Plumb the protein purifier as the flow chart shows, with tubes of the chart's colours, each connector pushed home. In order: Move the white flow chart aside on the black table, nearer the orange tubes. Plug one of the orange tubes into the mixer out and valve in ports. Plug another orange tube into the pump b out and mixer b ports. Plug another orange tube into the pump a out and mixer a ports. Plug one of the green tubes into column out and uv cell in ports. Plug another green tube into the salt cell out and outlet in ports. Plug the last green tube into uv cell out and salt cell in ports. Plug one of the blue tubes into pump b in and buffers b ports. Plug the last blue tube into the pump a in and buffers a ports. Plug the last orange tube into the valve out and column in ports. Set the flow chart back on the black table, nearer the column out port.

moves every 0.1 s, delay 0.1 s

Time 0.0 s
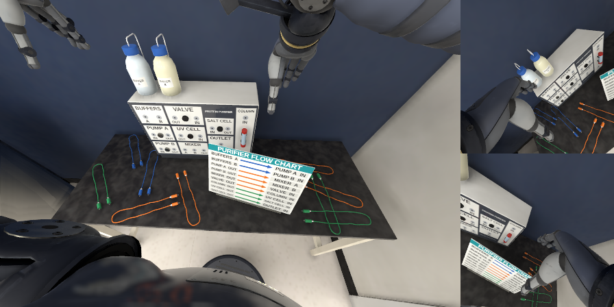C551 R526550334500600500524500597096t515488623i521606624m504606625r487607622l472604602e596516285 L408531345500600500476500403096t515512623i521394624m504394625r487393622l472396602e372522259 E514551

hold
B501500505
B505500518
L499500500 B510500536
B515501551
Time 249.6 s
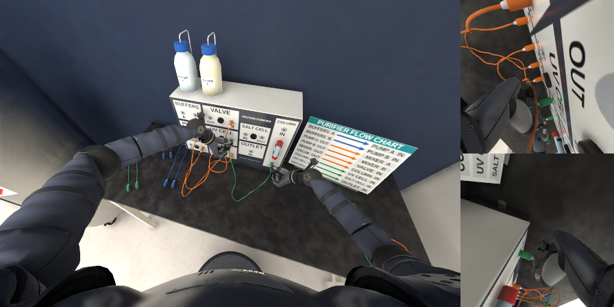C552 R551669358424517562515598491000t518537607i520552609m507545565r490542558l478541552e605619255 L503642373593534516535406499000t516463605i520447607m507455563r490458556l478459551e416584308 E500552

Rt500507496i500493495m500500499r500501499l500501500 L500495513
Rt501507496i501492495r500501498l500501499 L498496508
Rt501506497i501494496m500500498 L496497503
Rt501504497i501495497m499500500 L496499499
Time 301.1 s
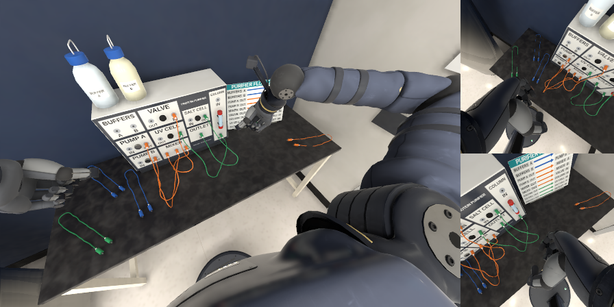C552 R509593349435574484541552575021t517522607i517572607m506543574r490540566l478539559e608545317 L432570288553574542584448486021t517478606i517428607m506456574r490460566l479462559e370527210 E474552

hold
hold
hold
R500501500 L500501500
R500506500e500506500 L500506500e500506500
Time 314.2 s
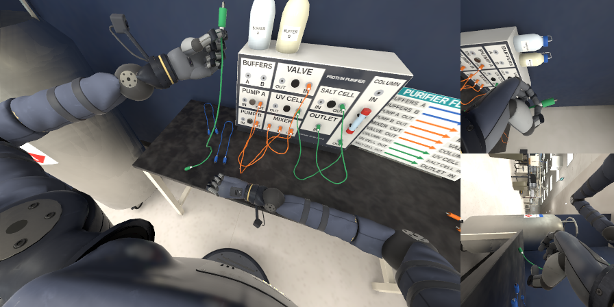C552 R489637322454552572412462471021t517522607i517572607m506543574r490540566l478539559e602605260 L499521345585451480461466414000t518464607i519449608m507455564r490457557l478459552e380554298 E521552

L502468489494511500500i502507496
L498475504497506500500t500494497i501506497
L495480515m500499500
L495490519t501496498i499504497
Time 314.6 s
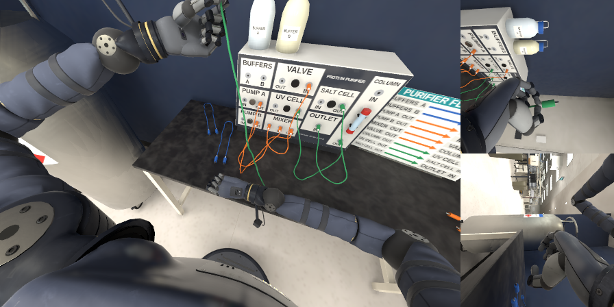C552 R489637322454552572412462471021t517522607i517572607m506543574r490540566l478539559e602605260 L499510344583450474452462421000t517464607i519449608m507455563r490457556l478458551e382553301 E521552

L496496516i501504497m500500501r500501501l501501501
L497499511m500501502
L498499506
L499500503
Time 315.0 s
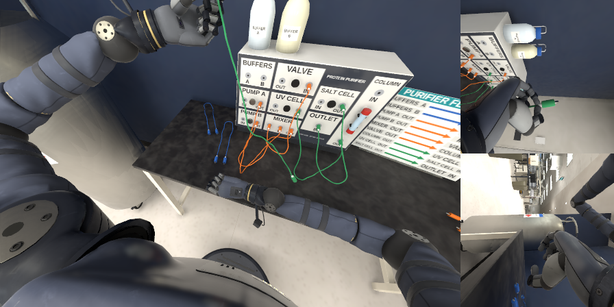C552 R489637322454552572412462472021t517522607i517572607m506543574r490540566l478539559e602605260 L497509349583450474452462421000t517464607i520448608m507456564r490458557l479459552e383554303 E521552

L500500501
hold
hold
hold
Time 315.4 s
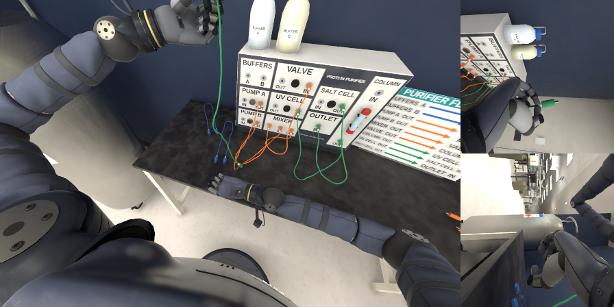C552 R489637322454552572412462472021t517522607i517572607m506543574r490540566l478539559e602605260 L497509350583450474452462421000t517464607i520448608m507456565r490458557l479459552e383555303 E521552

hold
hold
hold
hold
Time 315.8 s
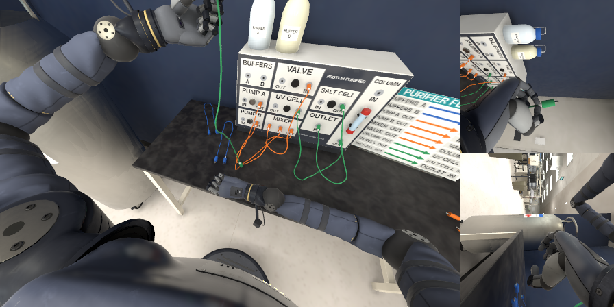C552 R489637322454552572412462472021t517522607i517572607m506543574r490540566l478539559e602605260 L497509350583450474452462421000t517464607i520448608m507456565r490458557l479459552e383555303 E521552

hold
hold
hold
hold
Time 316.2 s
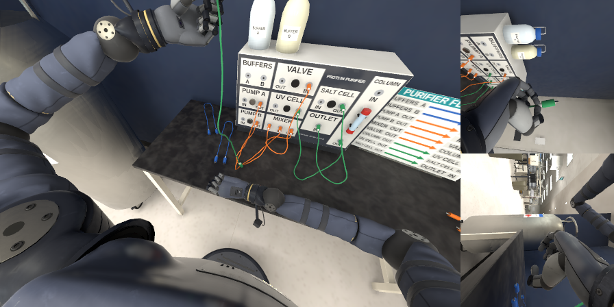C552 R489637322454552572412462472021t517522607i517572607m506543574r490540566l478539559e602605260 L497509350583450474452462421000t517464607i520448608m507456565r490458557l479459552e383555303 E521552

hold
hold
hold
hold
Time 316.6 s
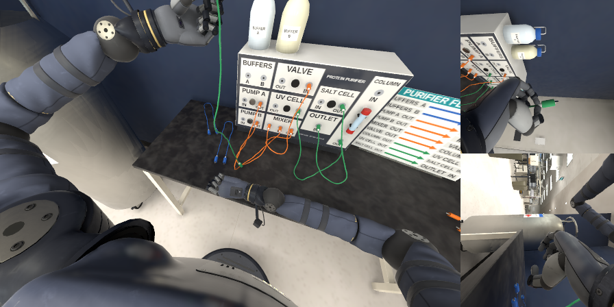C552 R489637322454552572412462472021t517522607i517572607m506543574r490540566l478539559e602605260 L497509350583450474452462421000t517464607i520448608m507456565r490458557l479459552e383555303 E521552

hold
hold
hold
R508500498500500498500 L501497499
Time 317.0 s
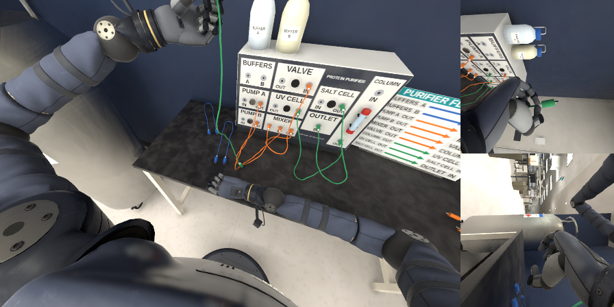C552 R489637322454552572412462472021t517522607i517572607m506543574r490540566l478539559e602605260 L497509350583450474452462421000t517464607i520448608m507456565r490458557l479459552e383555303 E521552

R518499495501500495500 L503496497
R530498492501500492500 L511506492500500501500
R540497490501501490500e528487480 L519519486501501501500
R549497488502502486500e531486473 L525529482501502502500
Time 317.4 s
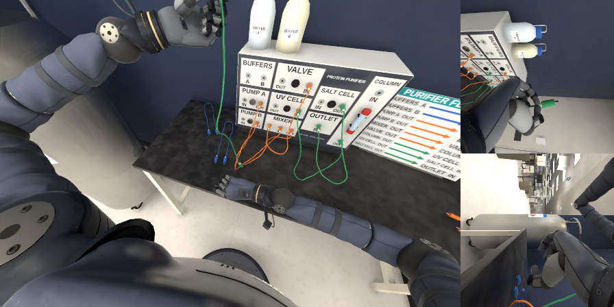C552 R501636319460555573408472472021t517522607i517572607m506543574r490540566l478539559e610602253 L501512347583451474452462421000t517464607i520448608m507456565r490458557l479459552e384554304 E521552

R554496488502503482500e530487467 L529534481501503502500
R555496488501504480500e526487468 L532534479502504502500t501495498
R552497488501505479500e522485472 L535534479503504503500i501506497
R545498489500505481500e517486479 L539530479504505504500t501493497i501506496m500499499
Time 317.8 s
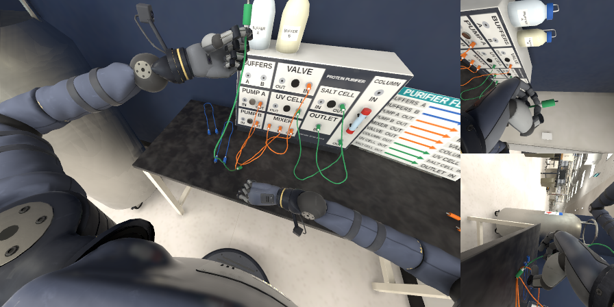C552 R524635314481561577403500476021t517522607i517572607m506543574r490540566l478539559e622596240 L515526338583454468449463422000t517464607i520448608m507456565r490458557l479459552e389554310 E521552

R537497491499505484500e513487485 L543523479504507505500i501507496r500499499l500499499
R527498493499505487500e508491491 L546507484504508506500t501492496i500508495
R519499496499504490500 L546488489505507506500t501491495m500500499
R510500498499502494500 L542474492505506505500
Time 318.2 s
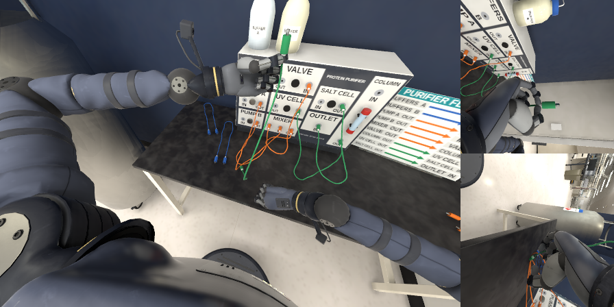C552 R538634311499564577403519483021t517522607i517572607m506543574r490540566l478539559e626592235 L534530330582463456444464426000t517463606i524450608m507455564r490457556l478458551e403543321 E521552

R503499499500500498500 L538467494504504504500t502492496i496506496
L535466494503502503500t502493497i496505497
R499500499 L534467493502500502500t502496498i497504497
L531470492501496501500t502497499m500500501
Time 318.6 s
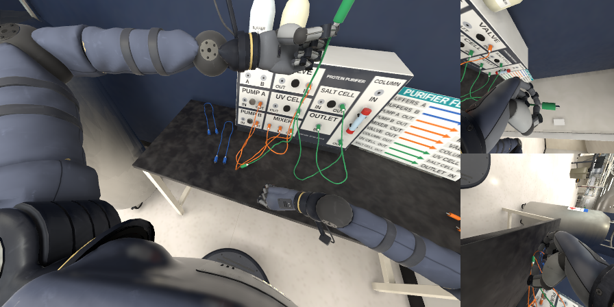C552 R539634311500564577404521483021t517522607i517572607m506543574r490540566l478539559e626592235 L550516327581469451442465426000t515462606i520449608m507455563r490457556l478458551e418524325 E521552

L523474493500492499500r500501501l500501501
L497483501499490498500
L471492510499490497500m500501501
L458497515499492497500
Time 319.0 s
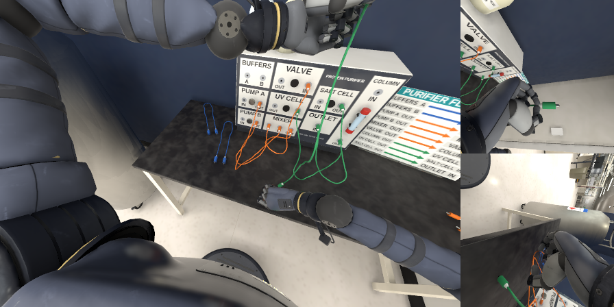C552 R538634311500564577404520483021t517522607i517572607m506543574r490540566l478539559e625592236 L550509329586467462451466419000t515463606i520449608m507455564r490458557l478459552e418508317 E521552

L459500516498494498500
L467501514499496499500
R501500500 L474500510500497499500t502496498
L481501507499498500500
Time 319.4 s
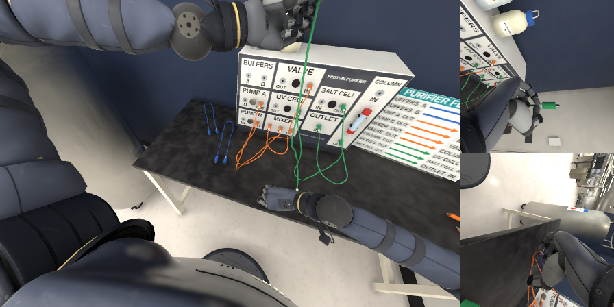C552 R539634311500564577404521483021t517522607i517572607m506543574r490540566l478539559e626592235 L536509334588464469456466417000t515463606i520449608m507456565r490458557l478459552e406513312 E521552

L484500506499498499500
L488500504500498499500l501500501
L492500503500498499500
hold
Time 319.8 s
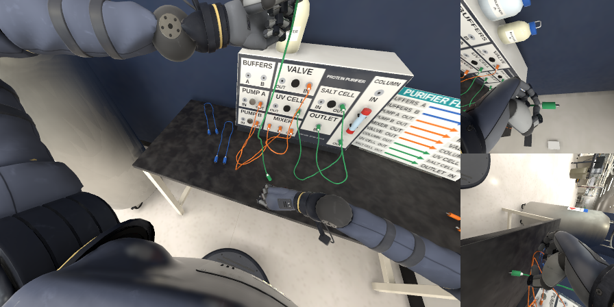C552 R539634311500564577404521483021t517522607i517572607m506543574r490540566l478539559e626592235 L530509336588463472459466416000t515463606i520449608m507456565r490458558l479459553e402515310 E521552

hold
hold
hold
hold
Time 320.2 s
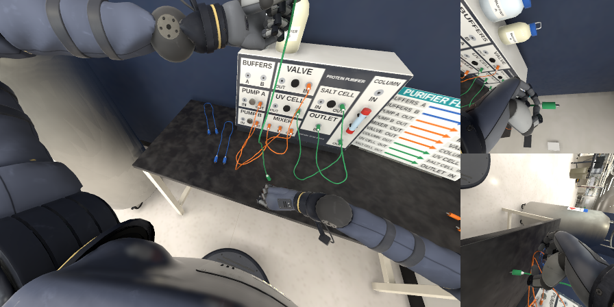C552 R538634311500564577404521483021t517522607i517572607m506543574r490540566l478539559e626592235 L530509336588463472459465416000t515463606i520449608m507456565r490458558l479459553e401515310 E521552

hold
L500500500
hold
hold
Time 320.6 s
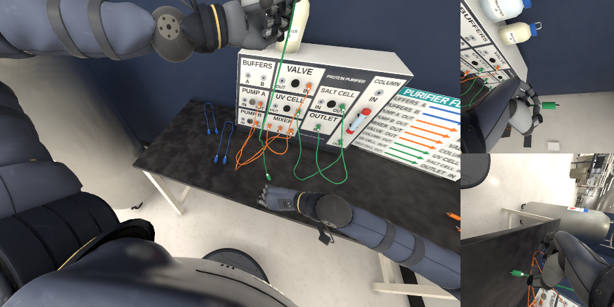C552 R538634311500564577404521483021t517522607i517572607m506543574r490540566l478539559e626592235 L530509337588463472459465416000t515463606i520449608m507456565r490458558l479459553e401515310 E521552

hold
hold
hold
hold
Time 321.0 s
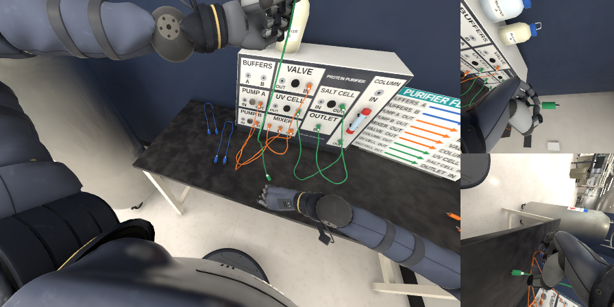C552 R538634311500564577404521483021t517522607i517572607m506543574r490540566l478539559e626592235 L530509337588463472459465416000t515463606i520449608m507456565r490458558l479459553e401515310 E521552

hold
hold
R501500501
R503503505500499498500
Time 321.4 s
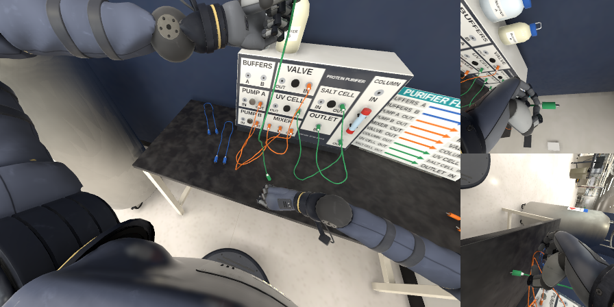C552 R539634311500564577404521483021t517522607i517572607m506543574r490540566l478539559e626592235 L530509337588463472459465416000t515463606i520449608m507456565r490458558l479459553e401515310 E521552

R506506512501497497500
R509510520501495495500
R512513526501494494500
R511514527501495494500e497493519
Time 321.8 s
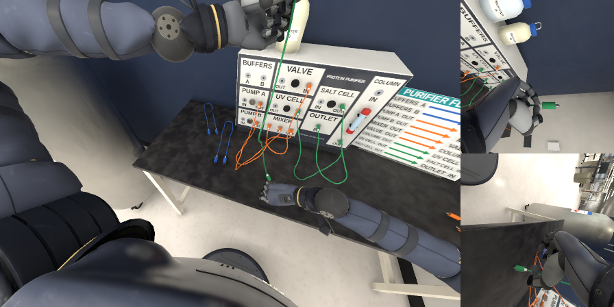C552 R542639319500563577407527477021t517522607i517572607m506543574r490540566l478539559e625590240 L530509337588463472459465416000t515463606i520449608m507456565r490458558l479459553e401515310 E521552

R508512526502496496500e496493519
R503509521e495498515
R499506515500499499500
R499503507
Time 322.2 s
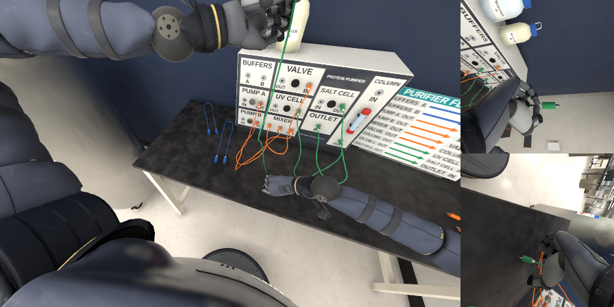C552 R544643328499562578409531474021t517522607i517572607m506543574r490540566l478539559e623588247 L530509337588463472459465416000t515463606i520449608m507456565r490458558l479459553e401515310 E521552

R500501502
hold
hold
R497501502500499500500t500504500i500496501
R494503506t500505500
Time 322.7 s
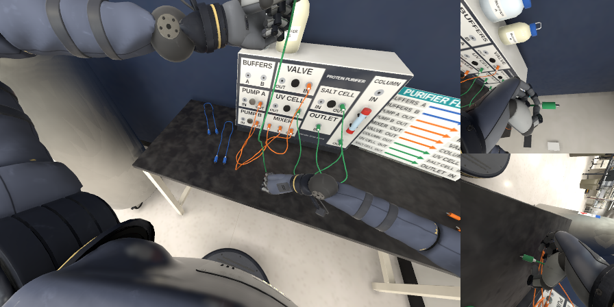C552 R544643329499562578409532474020t517522607i517572607m506543574r490540566l478539559e623589248 L530509337588463472459466416000t515463606i520449608m507456565r490458558l479459553e401515310 E521552

R492505510500498500500i500495500
R492506514500497500500
R494505515t500501500
R495505514t500499499i500497499
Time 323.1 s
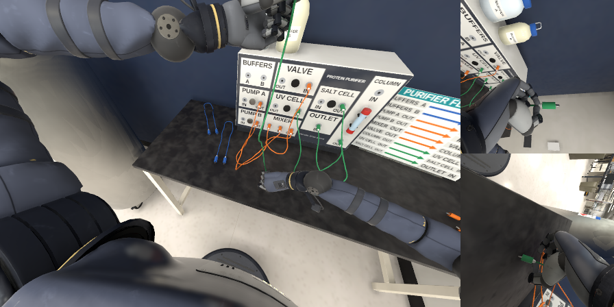C552 R540645333496562578410532471013t517527607i517567608m506543574r490540566l478539559e619590253 L530509337588463472459465416000t515463606i520449608m507456565r490458558l479459553e401515310 E521552

R497504511t500501500i500499500
R499503507t500501499i500497499
R499501503t500501500i500500501
hold
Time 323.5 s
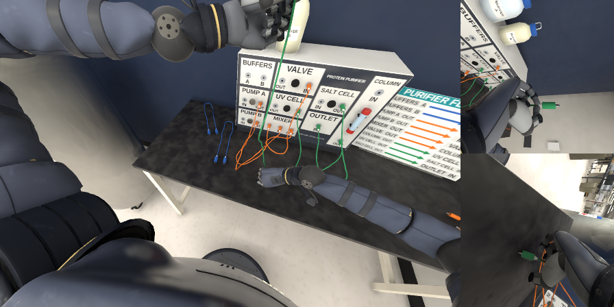C552 R539647338496562578410532471011t517528606i517565607m506543574r490540566l478539559e617590256 L530509337588463472459465416000t515463606i520449608m507456565r490458558l479459553e401515310 E521552

R500500500i500501500
hold
Rt501504500i501495499
hold
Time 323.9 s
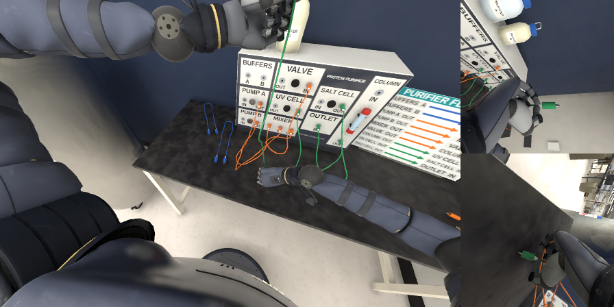C552 R539647338496562578410532471012t517528606i518566608m506543574r490540566l478539559e617590256 L530509337588463472459466416000t515463606i520449608m507456565r490458558l479459553e401515310 E521552

R500500501t500504500i500495500
Ri500496500
Rt500502500i500496500
Rt500502500i500495500
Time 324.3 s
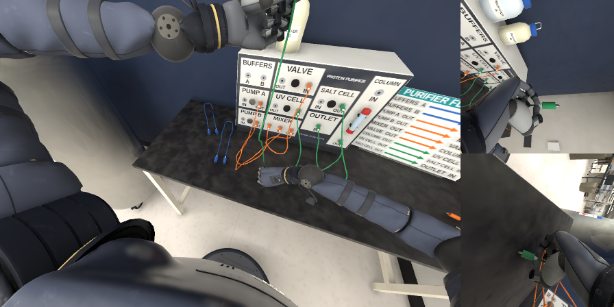C552 R539647338496562578410532471004t517533606i518560608m506543574r490540566l478539559e617590256 L530509337588463472459465416000t515463606i520449608m507456565r490458558l479459553e401515310 E521552

Rt500503500i500495500
Rt500503500i501495500
Rt500503500i501495500
Rt500503500i501495500
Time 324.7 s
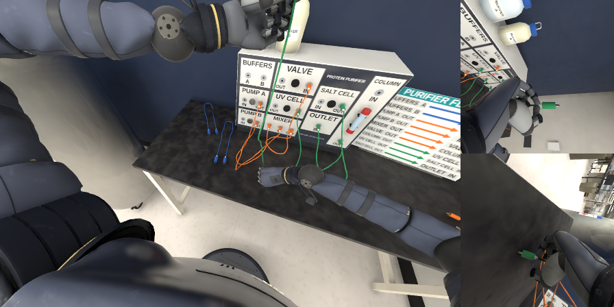C552 R539647338496562578410532471000t517536606i519555608m506543574r490540566l478539559e617590256 L530509337588463472459465416000t515463606i520449608m507456565r490458558l479459553e401515310 E521552

Rt500501499i500498499
R500496500t501505497i501495496m500500498r500501498l500500499
R500492499t501508495i501491494m501500497r500500497l501500497
R500493500t501509496r500500497
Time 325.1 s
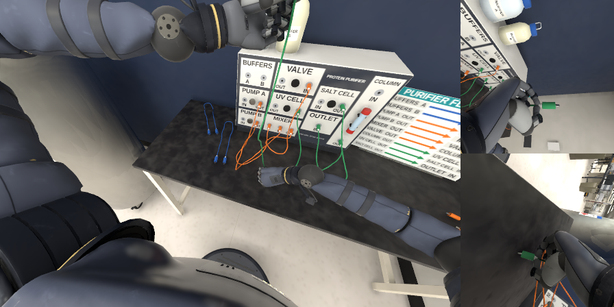C552 R539646338496562578410532471000t518536606i519553608m506543573r490540565l478539559e618590256 L530509337588463472459465416000t515463606i520449608m507456565r490458558l479459553e401515310 E521552

Rm500500497r500500497l501501497
R500500500m500500497r500500497
Rm500500497r500500497l500500498
Rm500500497r500500497l500500498
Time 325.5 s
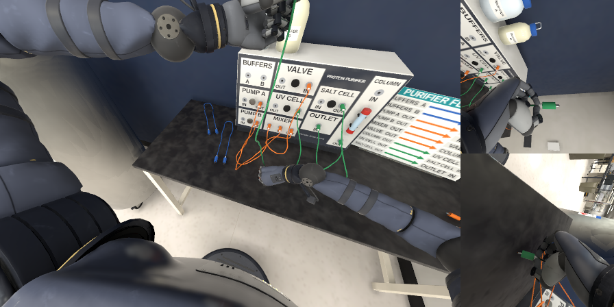C552 R539645338496562578410532471000t517537606i519553608m507543568r490540560l479540554e618590256 L530509337588463472459465416000t515463606i520449608m507456565r490458558l479459553e401515310 E521552

hold
Rm500500497r500501497l500501498
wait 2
R500490500m500501498r500501499l500501499 L500510502
R500480500e505488503 L500522504
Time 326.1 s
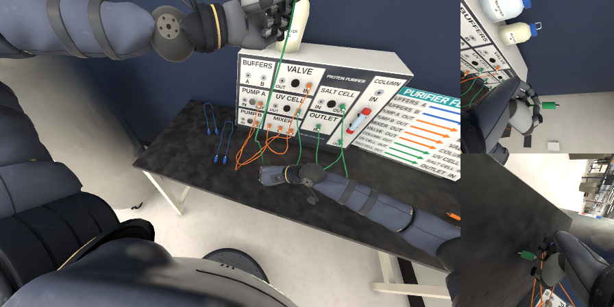C552 R539643338496562578410532471000t517537606i519553608m507544564r490541557l478541552e618589256 L530510337588463472459465416000t515463606i520449608m507456565r490458558l479459553e401516310 E521552

R500471500502498497500 L500536509
R499468500504496494500m500501499r500501499 L500548513
R500479501508491486500 L501557516
R502493502512485478500 L503561519499500500500
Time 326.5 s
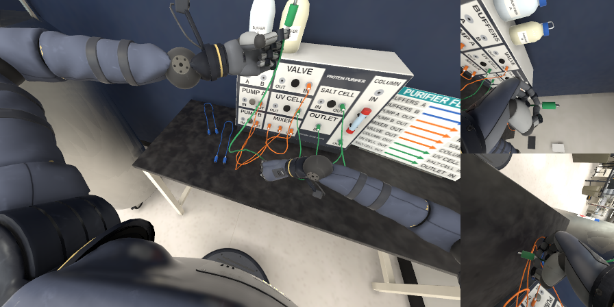C552 R539632338497557582416543467000t517537606i519553608m507545562r490542556l478542551e620583259 L530529342588463472459466416000t515463606i520449608m507456565r490458558l479459553e402530318 E521552

R503498502513482474500 L504562521494501501500
R506496503512480474500e498482513 L505563523487501502500
R510492505511479474500e500476512 L506562525478502503500e508545510
R512488507510478475500e501473511 L508560525472502505500e509545507
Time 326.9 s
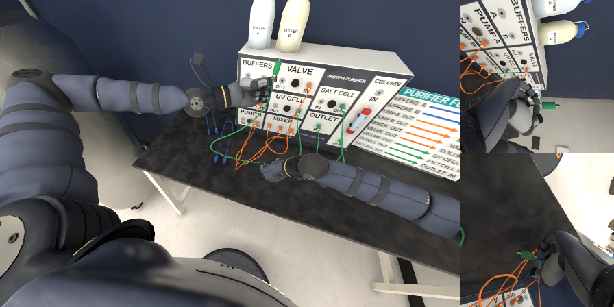C552 R542630340491543590451576459000t517537606i519553608m507545562r490542556l478542551e619576263 L533556352589460477458450424000t515463606i520449608m507456565r490458558l479459553e405550324 E521552

R516482510509477475500e502470509 L507553524471502507500e508538504
R520476512507476476500e503467506 L506544521472501508500
R525469515506475477500e506462501 L506540519472500510500
R530464516505474478500e507460497 L507541518470499513500
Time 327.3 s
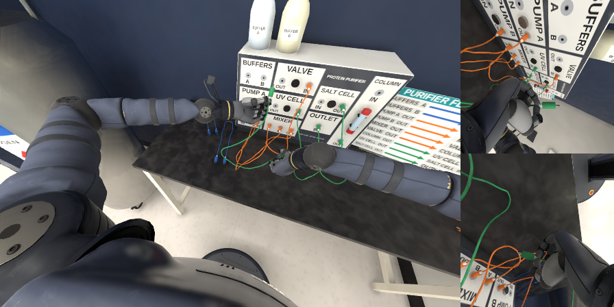C552 R549620345473538588496591459000t517537606i519553608m507545562r490542556l478542551e621561266 L536577362593463492464419453000t515463606i520449608m507456565r490458558l479459553e409563325 E521552

R535461518503474481500 L508542519469497517500
R537460520501475484500 L508542520470495519500e528470516
R539461522501476487500 L511542522470493520500m500500501r500500501e536473517
R541463523501477490500e503489495 L514539525472492520500e544481516
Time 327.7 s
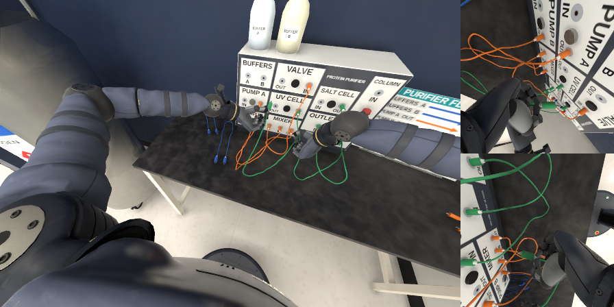C552 R564603353452544576532589468000t517537606i519553608m507545562r490542556l478542551e624548262 L540596371599489510490401494000t515463606i520449608m507456565r490458558l479459553e420554332 E521552

R543467525501481493500e501491497 L518529526480493516500m500500502l500500501e545491514
R543474527500487495500 L520520526487495510500r500501501e540502510
R533482530501493497500 L518509522494497505500e531505506
R521492529 L513503515e522505504
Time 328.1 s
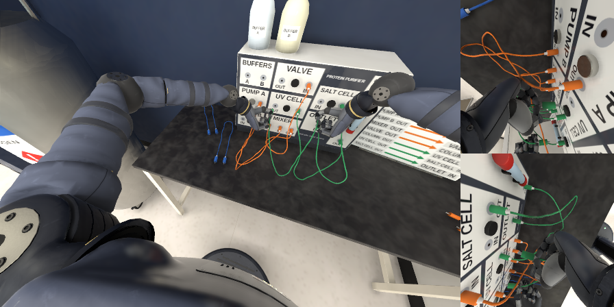C552 R581592364441548565544587477000t517537606i519553608m507545562r490542556l478542551e622545263 L547606382598508518506401516000t515463606i520449608m507456567r490459559l478459554e437553336 E521552

R509500524 L506500508500500500500e511502502
R502501518 Lm500500499r499499499e505501501
R499502510 L500499500l500500499
hold
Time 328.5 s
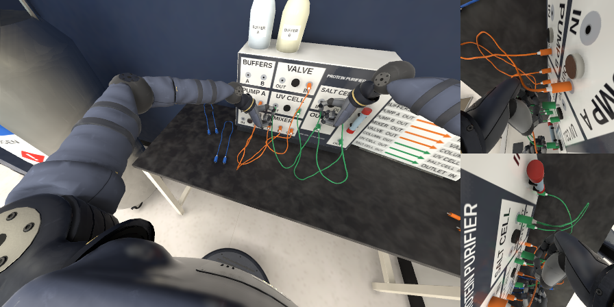C552 R583592372441548565545587477000t517537606i519553608m507545562r490542556l478542551e618546269 L549606384598508518506402516000t515463606i520449608m507456566r490458559l478459554e440554337 E521552

R500501499
R501500499500500500500
hold
hold
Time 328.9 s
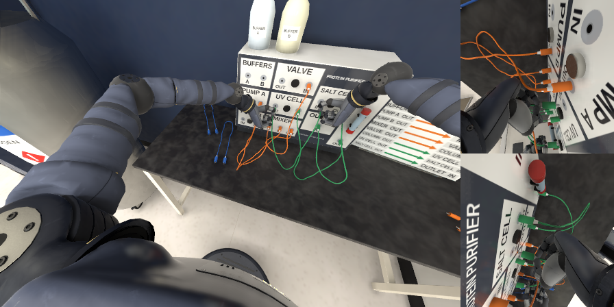C552 R583592373441548565545586477000t517537606i519553608m507545562r490542556l478542551e618546269 L549606384598508518506401516000t515463606i520449608m507456566r490458558l478459553e440554337 E521552

hold
hold
hold
hold
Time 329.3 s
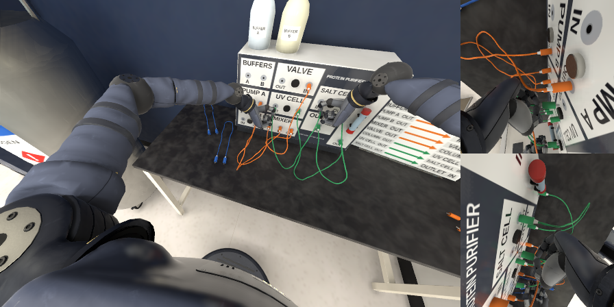C552 R583592373441548565545586477000t517537606i519553608m507545562r490542556l478542551e618546269 L549606384598508518506401516000t515463606i520449608m507456566r490458558l478459553e440554337 E521552

hold
hold
L500499503500501500500
L501499505500503499500
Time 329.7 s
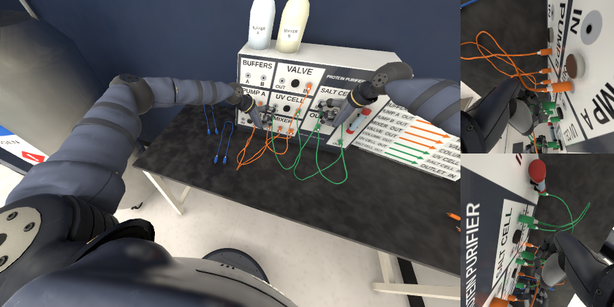C552 R583592373441548565545586477000t517537606i519553608m507545562r490542556l478542551e618546269 L549606385598508517506401516000t515463606i520449608m507456566r490458558l478459553e440554337 E521552

L502500506
L502500505m500500499
L501500503
L501499503
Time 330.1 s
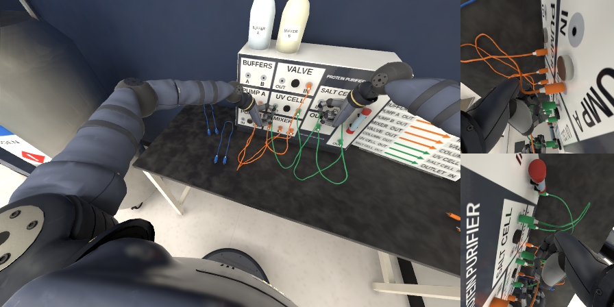C552 R583592372441548565545586477000t517537606i519553608m507545562r490542556l478542551e618546269 L550606386599508515505401516000t515463606i520449608m507456565r490458558l478459553e442556337 E521552

L500497502r500500499
L500495502
L500494502
L501494502t503495498
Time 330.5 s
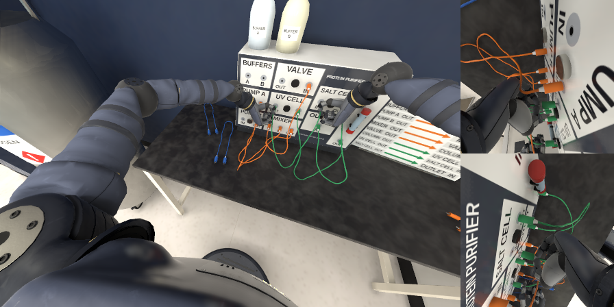C552 R583592373441548565545586477000t517537606i519553608m507545562r490542556l478542551e618546269 L550605387599507515505401516000t515463606i520449608m507456565r490458558l478459553e442556337 E521552

L501496504i501506497
L502497508t503494498
R500500501 L504498516t503493497i501507496
L505497522i500508495m500499499l501500499
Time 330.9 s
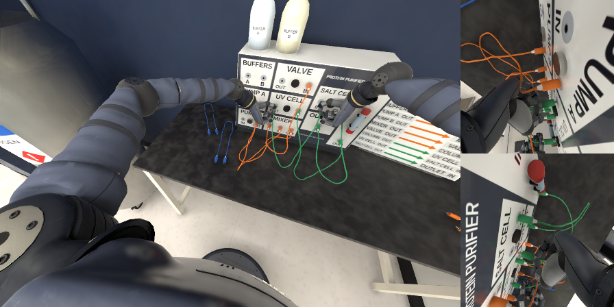C552 R583592373441548565545586477000t517537606i519553608m507545562r490542556l478542551e619546270 L551604389599508514506402517000t515462605i523448608m507456565r490458558l478459553e444557338 E521552

L504497521t503492497r500499499
L502496516
L500497510
L499498505m500500499r500499499l500499499
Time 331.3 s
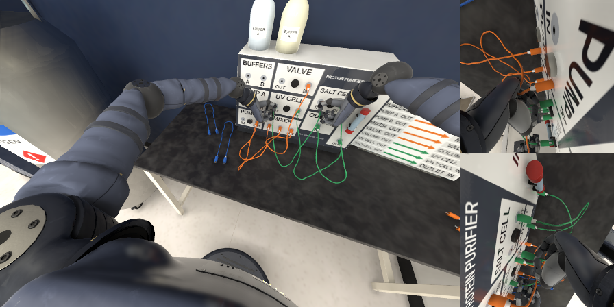C552 R583591373441548565545587477000t517537606i519553608m507545562r490542556l478542551e619546270 L551604391599508515505402517000t513461604i519448608m507455564r490457557l479459552e445557338 E521552

L498499500501500500500
L497499495
L498499495
hold
